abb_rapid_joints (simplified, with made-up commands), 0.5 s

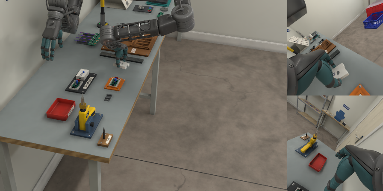R joints 35 5 -11 103 4 -100 12, 609 -184 1038, 0 0 -100, 100 0 0, 96, tips 15 -12 123, 21 106 124, 4 106 125, -13 107 122. L joints 72 19 -99 94 105 -94 -118, 336 37 866, -1 1 -100, 97 -24 -1, 23, tips 15 -19 124, 15 -71 125, 6 -44 64, -10 -41 56. Torso joints 377. Base. Camera 1992 475 1869, -80 -15 -57, -22 98 4
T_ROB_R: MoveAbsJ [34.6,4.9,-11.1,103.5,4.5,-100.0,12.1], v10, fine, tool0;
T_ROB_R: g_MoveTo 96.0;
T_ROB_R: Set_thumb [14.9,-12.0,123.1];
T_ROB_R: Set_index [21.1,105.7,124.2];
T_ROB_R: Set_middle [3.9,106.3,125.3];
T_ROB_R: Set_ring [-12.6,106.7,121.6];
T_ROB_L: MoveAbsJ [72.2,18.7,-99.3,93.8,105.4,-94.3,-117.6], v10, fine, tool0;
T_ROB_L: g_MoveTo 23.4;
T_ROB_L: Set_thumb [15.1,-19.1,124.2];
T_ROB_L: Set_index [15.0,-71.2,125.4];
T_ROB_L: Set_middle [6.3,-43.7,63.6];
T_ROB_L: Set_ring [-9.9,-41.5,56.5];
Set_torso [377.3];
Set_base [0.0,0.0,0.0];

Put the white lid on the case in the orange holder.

T_ROB_L: MoveAbsJ [66.4,31.0,-89.6,93.3,107.1,-71.9,-84.0], v150, fine, tool0;
T_ROB_L: g_MoveTo 8.9;
T_ROB_L: Set_thumb [16.0,-30.1,122.4];
T_ROB_L: Set_index [16.5,-60.8,123.2];
T_ROB_L: Set_middle [6.3,-44.7,62.9];
T_ROB_L: Set_ring [-9.9,-42.4,55.7];
